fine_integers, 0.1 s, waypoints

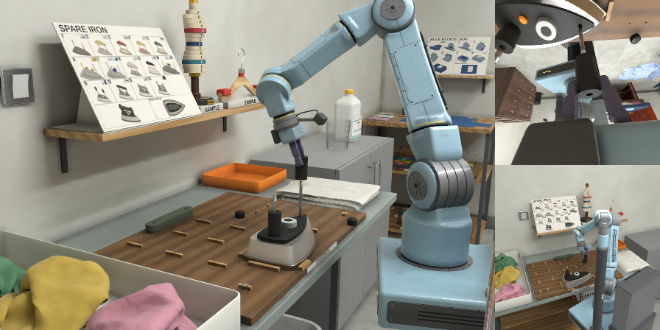R 386 -88 237, -34 5 -94, -10 -99 -2, 30. Base. Camera 223 1192 513, 22 -95 -22, -97 -23 0
38646,-8801,23715,-30559,1504,5474,2952,0,0,0

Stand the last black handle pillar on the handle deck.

38618,-8828,23153,-30598,1589,5600,2578,3,3,0
